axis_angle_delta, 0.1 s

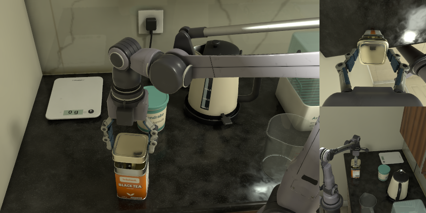R 352 46 154, 0 0 -100, -83 -56 0, 81. Camera -45 426 714, 49 -60 -63, -77 -64 1

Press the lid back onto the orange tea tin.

position: 0.0 0.0 0.0; gripper: 7.1
